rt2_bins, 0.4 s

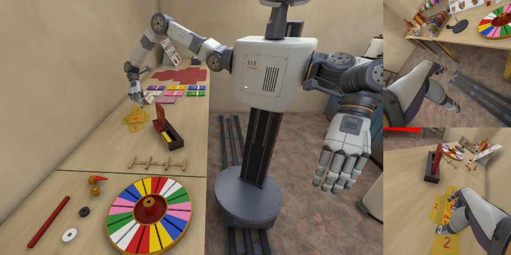R 238 -637 72, -8 18 -98, 77 63 5, 54, tips 15 -1 125, 15 94 125, 6 43 74, -10 40 66, -22 39 59. L 430 259 192, 0 -1 -100, -100 0 0, 96, tips 15 12 123, 21 -104 125, 4 -106 125, -12 -107 121, -28 -103 103. Base. Camera 869 190 525, -68 -50 -54, -58 82 -4

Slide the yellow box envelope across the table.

0 119 130 127 134 134 182 111 128 128 128 128 128 128 128 128 128 128 128 128 128 128 128 128 128 128 128 128 128 0 128 128 128 128 128 128 128 128 128 128 128 128 128 128 128 128 128 128
